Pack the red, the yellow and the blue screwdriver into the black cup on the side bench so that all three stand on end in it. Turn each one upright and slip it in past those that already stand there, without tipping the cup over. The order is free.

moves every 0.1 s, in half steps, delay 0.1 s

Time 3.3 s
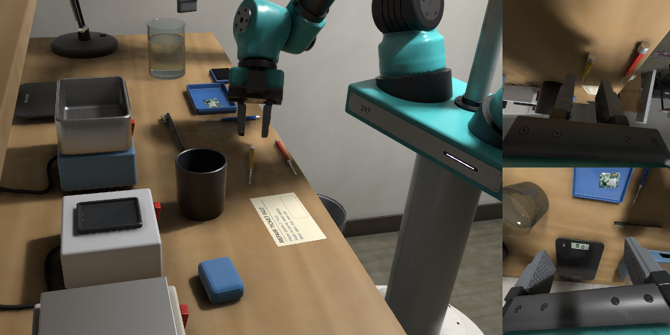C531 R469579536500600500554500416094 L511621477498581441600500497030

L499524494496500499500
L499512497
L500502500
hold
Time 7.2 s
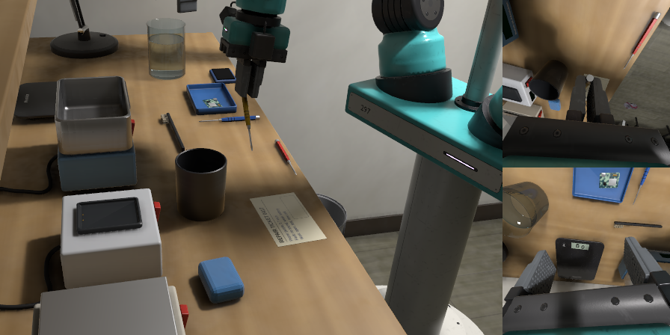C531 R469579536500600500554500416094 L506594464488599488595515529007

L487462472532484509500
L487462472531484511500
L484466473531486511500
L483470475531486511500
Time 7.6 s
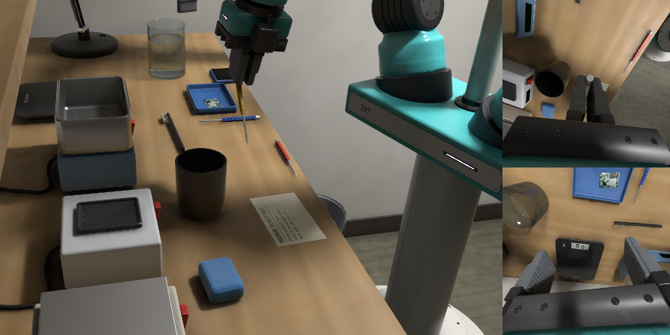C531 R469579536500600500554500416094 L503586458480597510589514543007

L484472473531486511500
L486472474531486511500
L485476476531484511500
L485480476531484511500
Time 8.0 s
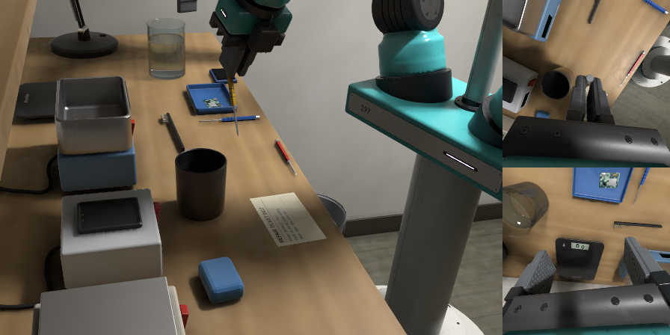C531 R469579536500600500554500416094 L500580452469591529583510556007

L485482476531486511500
L485486476529486510500
L483490475523488508500
L485492476517492507500
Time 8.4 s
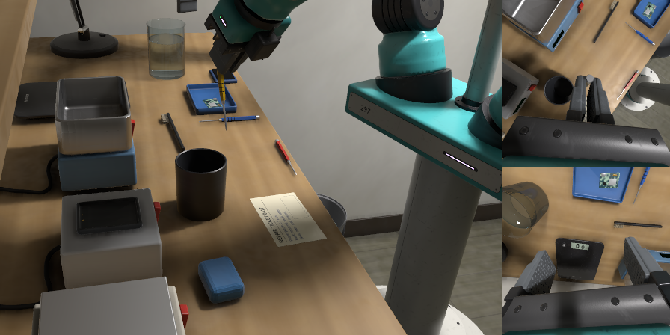C531 R469579536500600500554500416094 L496576447458580544575503566007

L491496485
L497500493
hold
hold
L493500486503498502500
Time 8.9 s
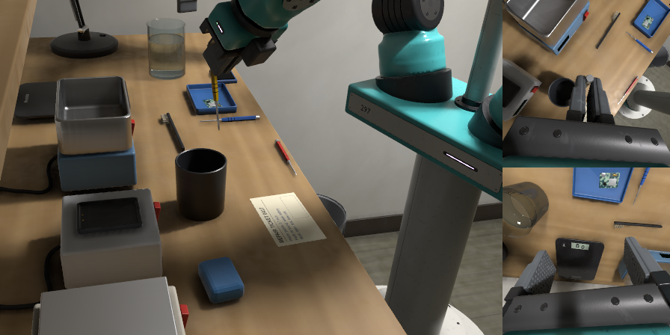C531 R469579536500600500554500416094 L495576444456576547573501568007

L481500471509496504500
L473504458517492507500
L470512454522488507500
L471530452519490508500
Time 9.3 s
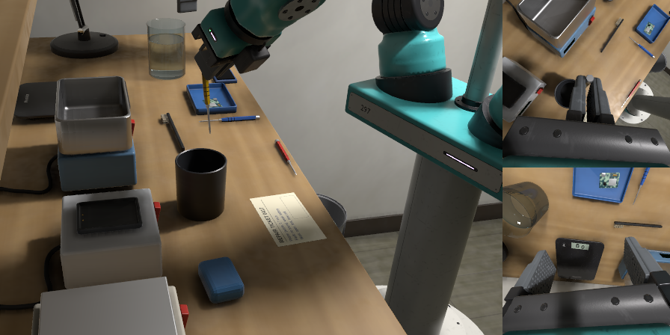C531 R469579536500600500554500416094 L491576439452572551571498570007

L476546460513494506500
L484560473
L492568487
L496570495
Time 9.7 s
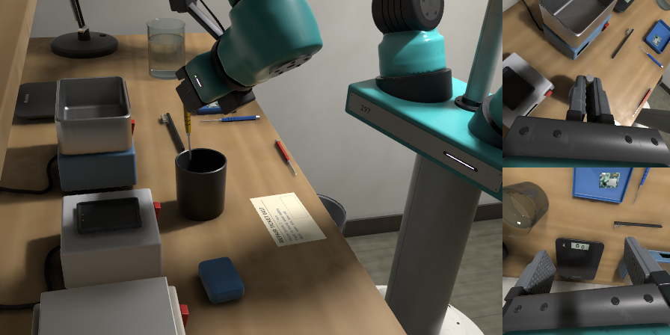C531 R469579536500600500554500416094 L486585430447564555568493573007

L498566499
L500552500500500500500
L500542500
L500530500
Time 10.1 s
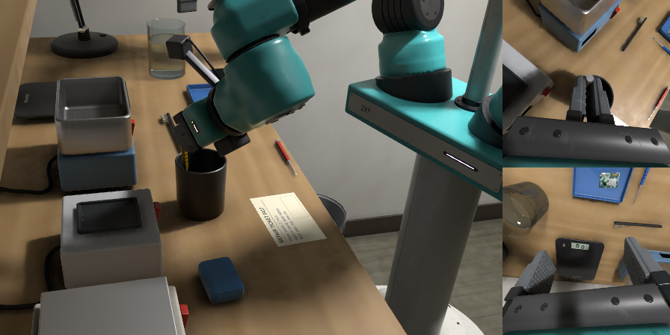C531 R469579536500600500554500416094 L486599430446564555567494574007

L500520500500500500523
hold
hold
hold
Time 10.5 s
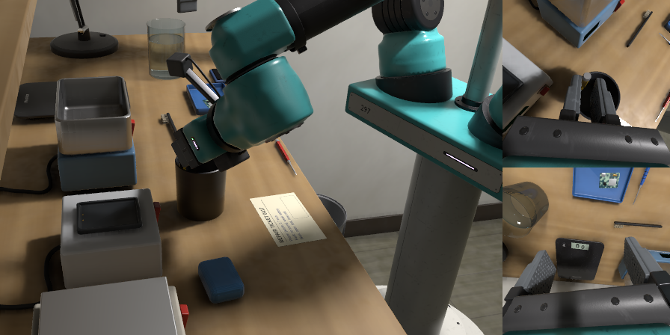C531 R469579536500600500554500416094 L486604430446564555567494574021

hold
hold
L514484500498500499500
L529468503495502497500
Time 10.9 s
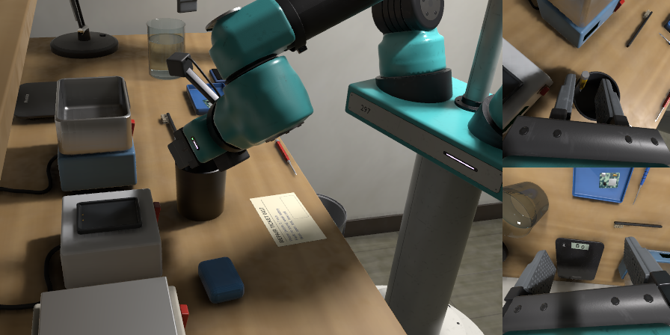C531 R469579536500600500554500416094 L486603430447564555568494573030

L539466516486508493500
L540478534476514486500
L541482546469516485500
L539490554469514485500
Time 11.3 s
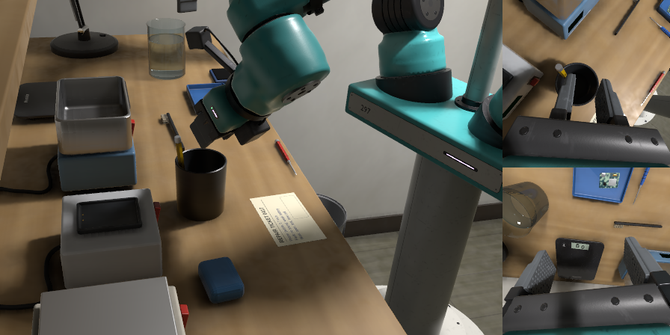C531 R469579536500600500554500416094 L494597435455575549572498569030

L537494560469514485500
L536498565469516485500
L537504567469516485500
L538508573469516485500
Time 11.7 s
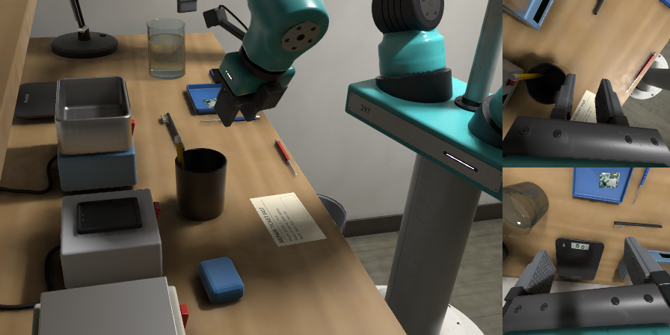C531 R469579536500600500554500416094 L502596448469589535580504560030

L537510575471514483500
L534512575472514484500
L534514575471514486500
L534516573471514486500
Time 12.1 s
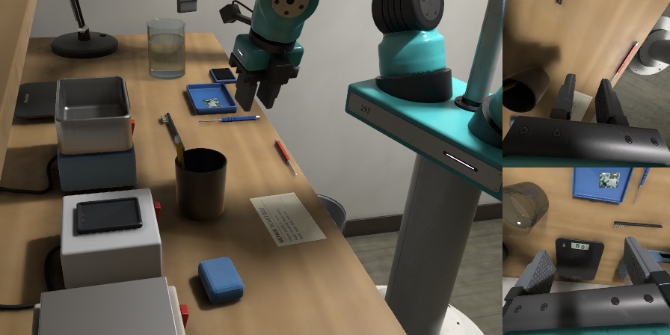C531 R469579536500600500554500416094 L510599464483597517587506549030

L530520570471516486500
L528524566469516485500
L527526561469514485500
L524526554469514485500
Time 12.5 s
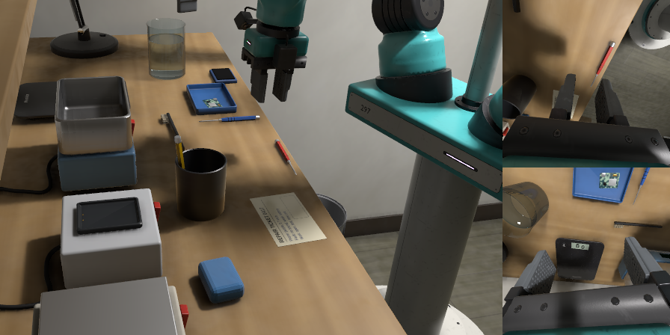C531 R469579536500600500554500416094 L517603479496600496592506538030

L521530548469516485500
L518534538472516484500
L515536522479510488500
L509536508487506494500
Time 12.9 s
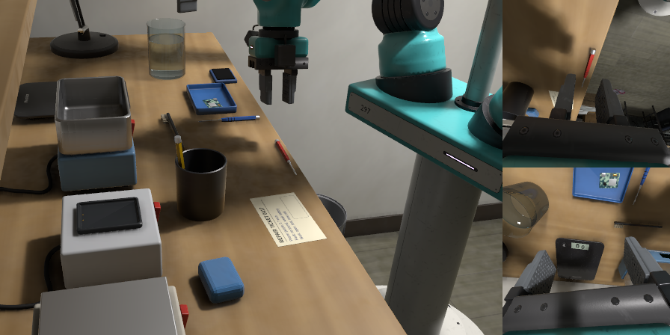C531 R469579536500600500554500416094 L521610489505597475597501526030

L505524503493504496500
hold
hold
hold
L502506494496500499500
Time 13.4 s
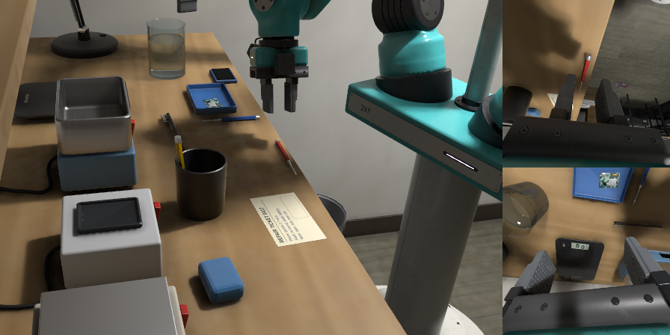C531 R469579536500600500554500416094 L522614490507595470597500524030

L504514486488500500500
L504522483481500497500
L504524483474500495500
L504526486471500493500
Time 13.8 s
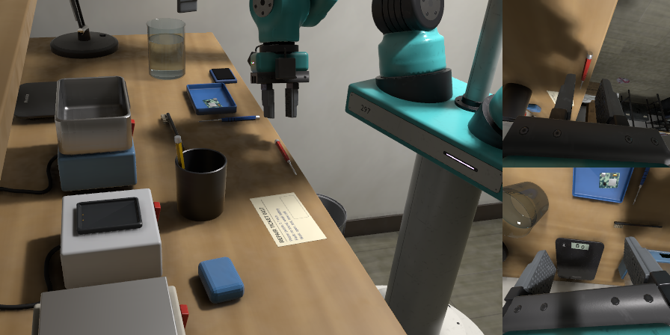C531 R469579536500600500554500416094 L523616487509592462597501524030

L503528488471500493500
L501532491474500495500
L503532492481500497500
L502528494489500498500
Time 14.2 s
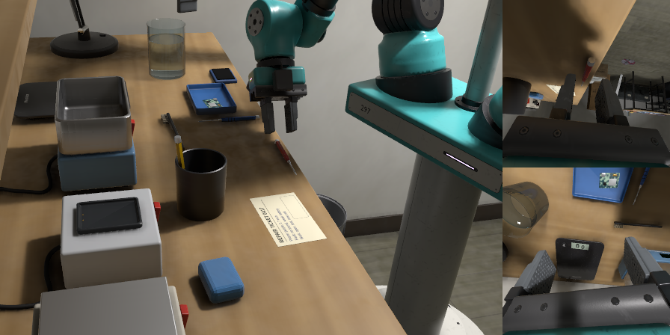C531 R469579536500600500554500416094 L523623484513582444597501524030

L501520496
L501512498498500499500
L500504500
hold
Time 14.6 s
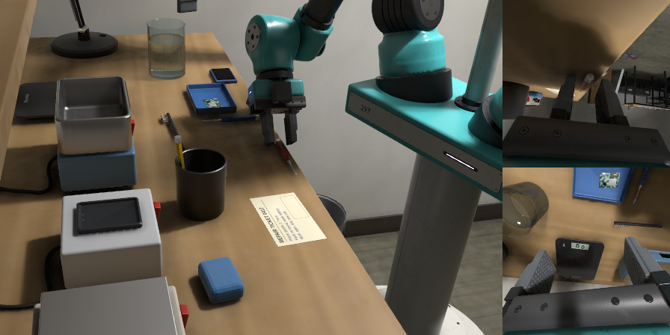C531 R469579536500600500554500416094 L524627483514579440597500524030

L500500500502500501470
hold
hold
hold
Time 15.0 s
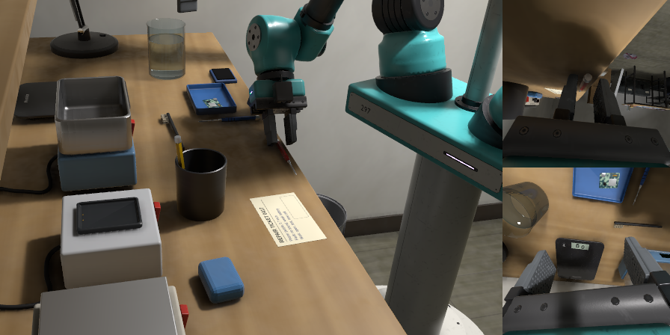C531 R469579536500600500554500416094 L525627484515579440597500524022

hold
hold
hold
hold
L498486499
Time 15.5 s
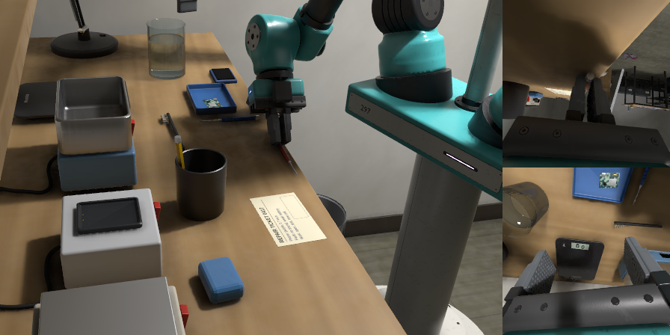C531 R469579536500600500554500416094 L524627484514579440597501524008

L498468496502500501500
L497444491511500502500
L494430484520498506500
L487428480529496510500
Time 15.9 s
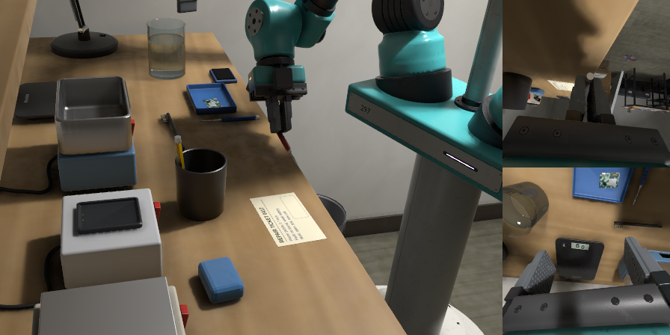C531 R469579536500600500554500416094 L523618482513582445597501524008

L485436476534496510500
L484440473536498511500
L484442470536498511500
L479444467536496511500
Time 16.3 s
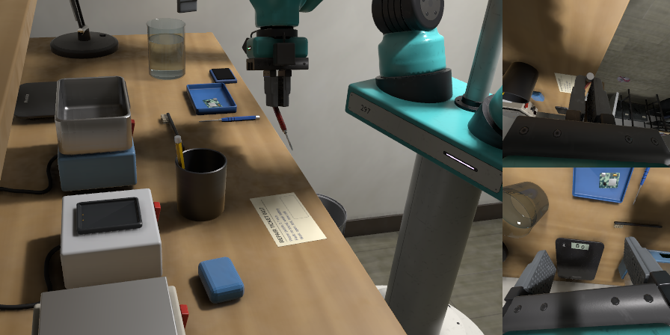C531 R469579536500600500554500416094 L520604477506594468596503527008

L477446466534496513500
L475448465534496513500
L474450464536498511500
L473454461536498511500
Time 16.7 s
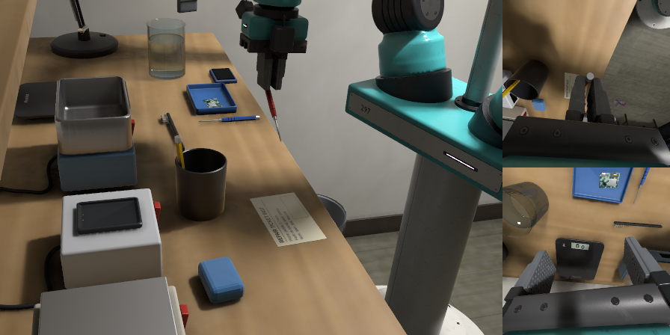C531 R469579536500600500554500416094 L515593469497600493595505531008

L473454461536496511500
L472458462536496511500
L470464461536498511500
L472470462536498511500
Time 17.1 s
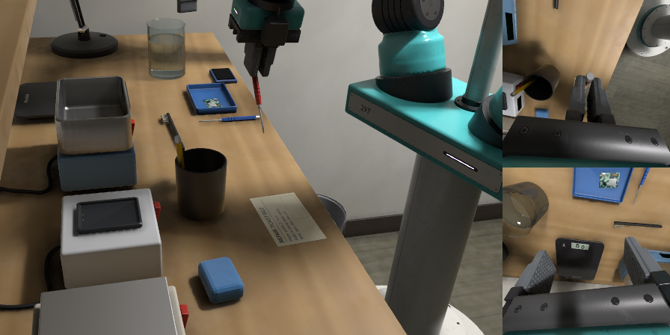C531 R469579536500600500554500416094 L509583461487597520594505534008

L472472462536496511500
L473476465536496511500
L473482465536498511500
L473488465527498510500
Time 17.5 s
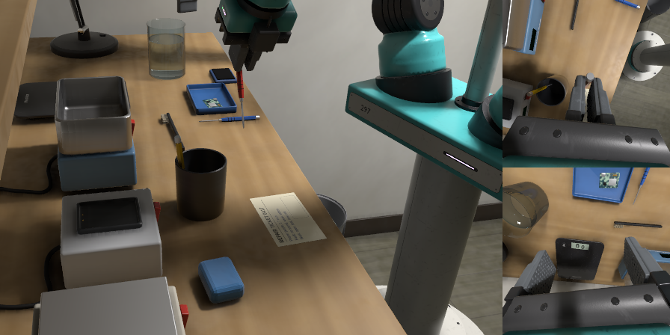C531 R469579536500600500554500416094 L502577453478587544592504538008

L475492469517498507500
L486496481
hold
L500500500500500500500
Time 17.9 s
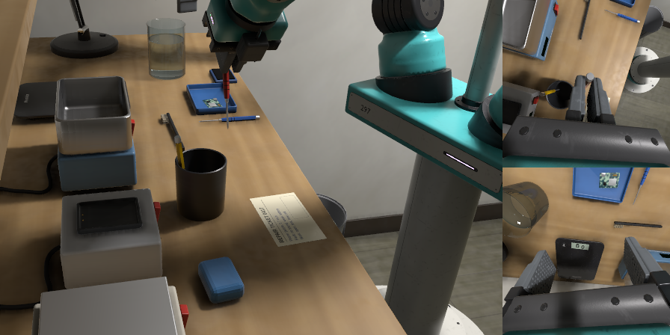C531 R469579536500600500554500416094 L498576447474581553592504539008

hold
L498500499502500501500
L497500491508498503500
L496504481516498505500
L495512475523498508500
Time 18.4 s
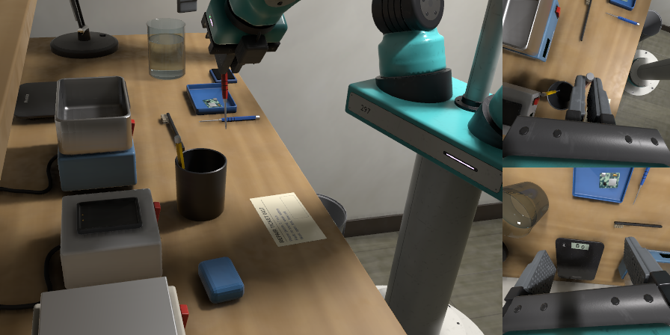C531 R469579536500600500554500416094 L498576446472578556592504540008

L492526476528498509500
L494554480520498506500
L497576486
L497584493
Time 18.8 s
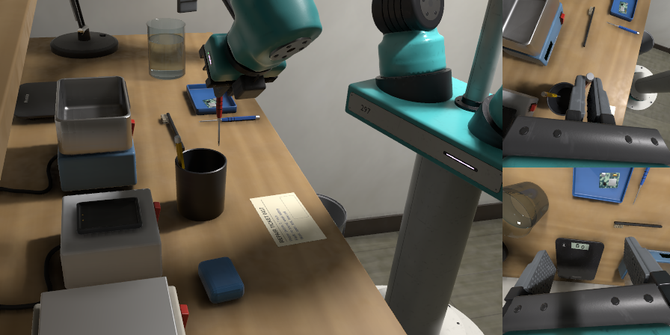C531 R469579536500600500554500416094 L497584441467567567591503542008

L499578497
L500562500
L500550500
L501546496
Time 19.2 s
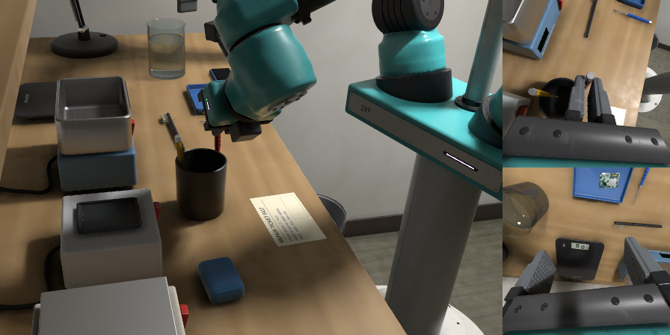C531 R469579537500600500554500416094 L497598441467566568591503542009

L499538497497500498521
L500526500
hold
L500498500
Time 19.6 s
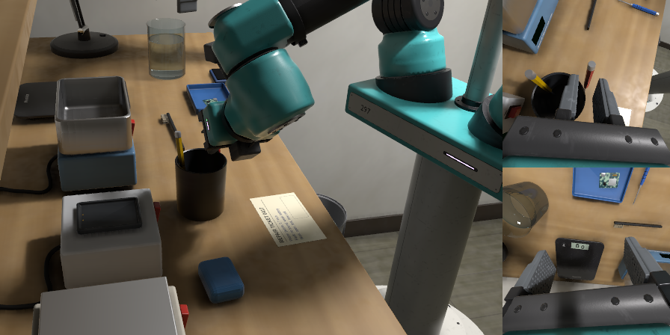C531 R469579536500600500554500416094 L497604441467566567591503542028

L498500499498500499500
L500498500
L500498500
hold
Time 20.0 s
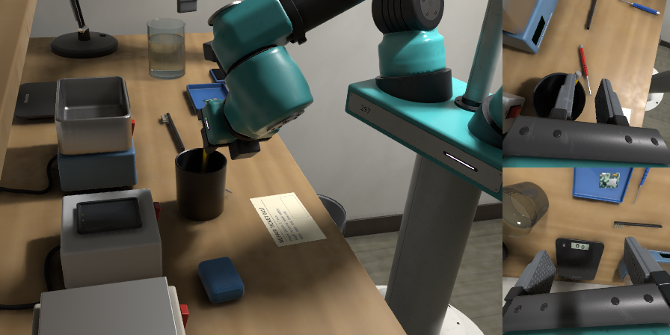C531 R469579536500600500554500416094 L497604441468567567591502542030

hold
L508480488
L516460479500502500500
L527444484493508503500
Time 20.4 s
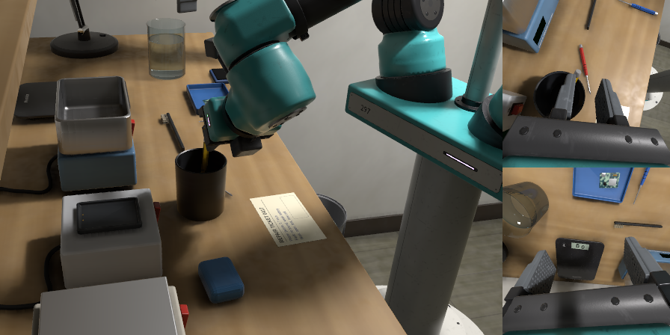C531 R469579536500600500554500416094 L498601439468567567591503542030

L530444498487518506500
L527452510482524510500
L518474519479526510500
L517484528477528509500
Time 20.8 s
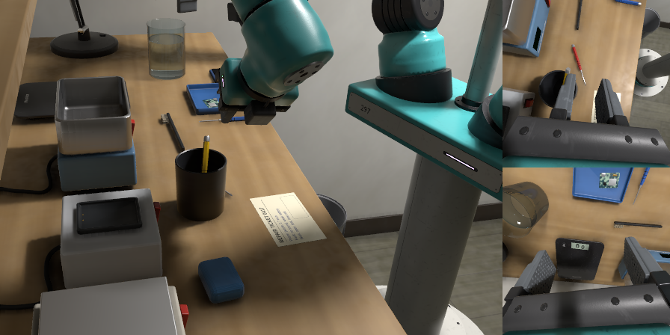C531 R469579536500600500554500416094 L503591439473573563595511528030

L516488534477528509500
L515492539479528510500
L514496545479528510500
L513500549477528509500
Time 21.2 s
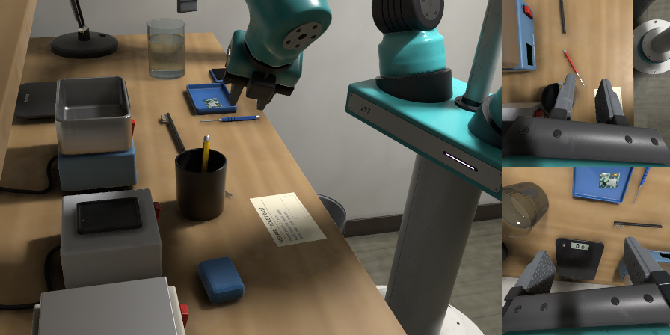C531 R469579536500600500554500416094 L507588447480581555598521505030

L514502555477528509500
L515506558477528509500
L514506559478528512500
L511510563478528512500
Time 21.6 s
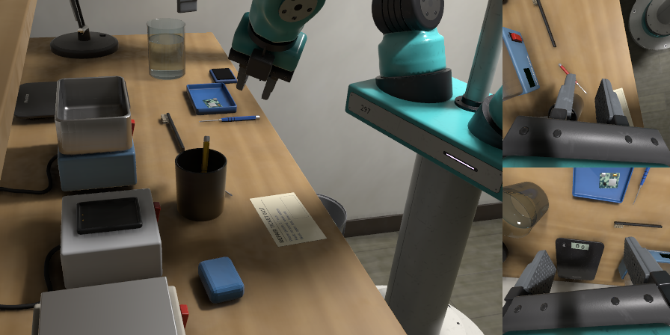C531 R469579536500600500554500416094 L510589459485588545594527480030

L510512564477528509500
L511514567477528509500
L510516569479528510500
L510518569479528510500
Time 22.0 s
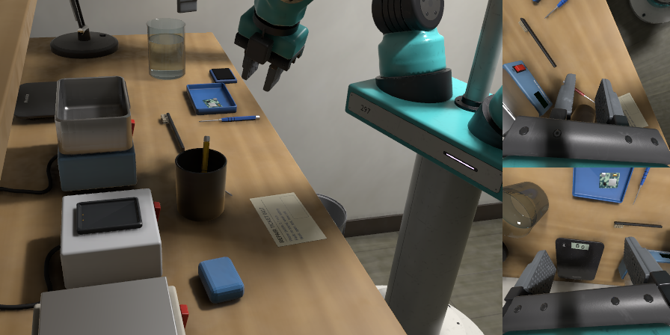C531 R469579536500600500554500416094 L512592473486594532585528456030

L511520567479528510500
L509520566479528510500
L506522564479526510500
L506524564477528509500
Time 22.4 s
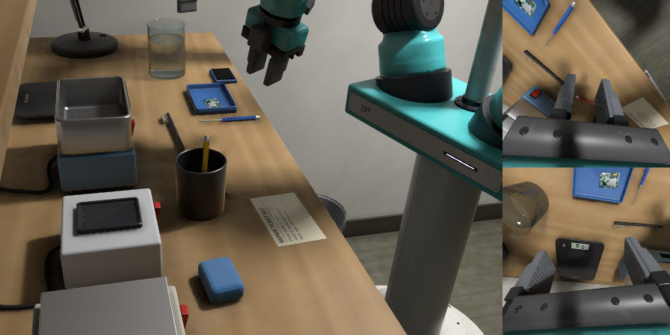C531 R469579536500600500554500416094 L514596488485597520572525435030

L505526561479528510500
L504526560479528510500
L504526555478526512500
L502526552478526512500
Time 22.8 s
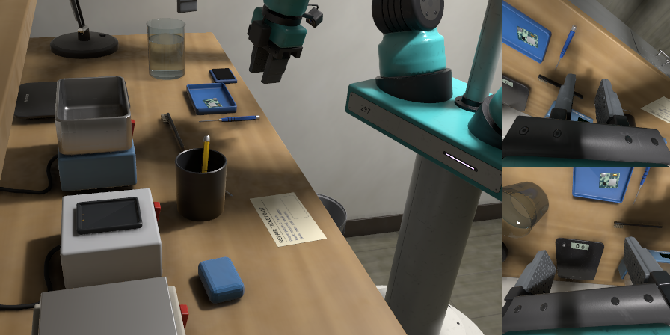C531 R469579536500600500554500416094 L514602501481598507554517418030

L501528546479528510500
L497530544479528510500
L496532538479526510500
L495534530483522508500
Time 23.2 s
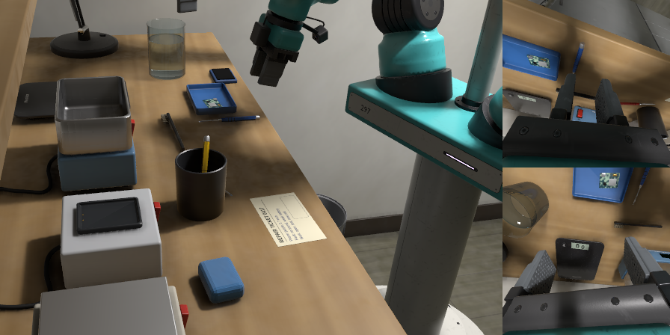C531 R469579536500600500554500416094 L514608511474596496535506407030

L492534519489514505500
L493522507496506502500
hold
hold
